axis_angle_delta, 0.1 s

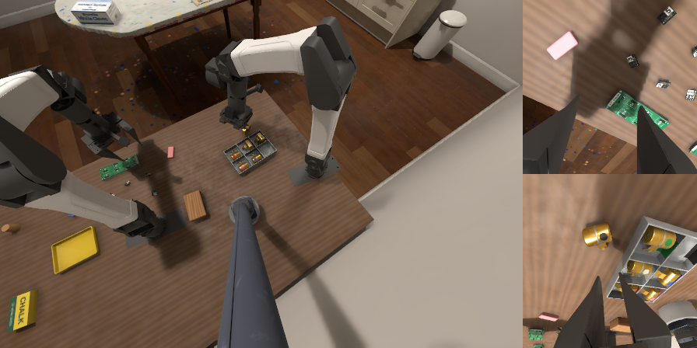R 306 -95 68, -21 23 -95, -73 -69 0, 24. L 321 298 92, -3 -2 -100, -53 85 0, 75. Camera -108 -20 619, 34 -13 -93, -35 -94 0

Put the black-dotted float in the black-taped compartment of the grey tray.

right position: 1.0 -0.4 -1.1; rotation: 0.00 0.05 1.00 4.6; gripper: 2.4
left rotation: 0.17 -0.89 -0.42 0.1
